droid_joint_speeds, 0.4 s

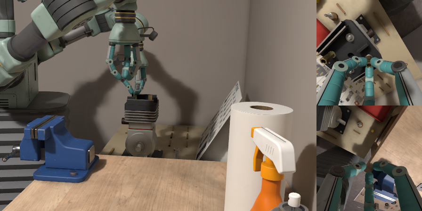R joints 130 45 -100 111 -98 120 -51, 400 -216 349, 0 0 -100, -25 -97 0, 16, tips 0 -16 147, 14 9 147, -14 8 146. L joints 117 22 -103 101 -97 99 -159, 460 64 252, 1 0 -100, -91 41 -1, 7, tips 0 11 145, 10 -7 145, -10 -6 146. Torso joints 294. Base. Camera 314 -1334 494, 16 97 -21, 99 -16 3

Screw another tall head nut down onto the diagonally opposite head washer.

[0.00, 0.00, 0.00, 0.00, 0.00, 0.00, 0.00, 0.89, 0.000, 0.000, 0.000, 0.000, 0.000, 0.000, 0.000, 0.000, 0.000, 0.00, -0.01, 0.00, -0.02, 0.00, 0.01, 0.10, 0.96, 0.000, 0.049, 0.026, 0.056, -0.031, 0.039, -0.058, -0.035, 0.043, 0.000, 0.000, 0.000, 0.000]
